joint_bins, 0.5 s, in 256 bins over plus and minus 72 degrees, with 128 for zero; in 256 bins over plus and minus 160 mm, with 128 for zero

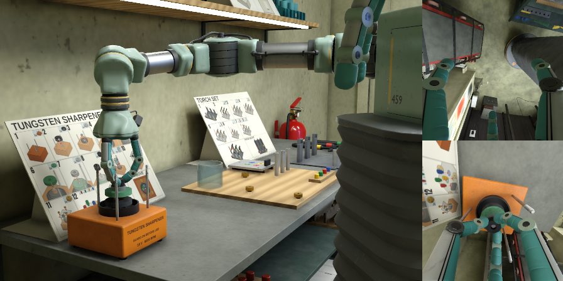R joints 91 30 -97 62 -119 102 61, 629 -257 149, 0 0 -100, -48 88 0, 20, tips 0 -17 145, 18 0 145, -10 16 145. L joints -10 124 28 117 -87 105 -85, 346 358 387, 0 0 -100, 0 -100 0, 142, tips 0 82 147, 71 -41 147, -71 -41 147. Torso joints 448. Base. Camera 603 796 397, -17 -97 -16, -99 17 0

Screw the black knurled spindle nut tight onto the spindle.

126 127 133 124 124 131 173 6 129 128 128 128 132 129 126 124 127 127 128 128 127 128 128 128 255 128 128 128 128 128 128 128 128 128 128 128 128 128
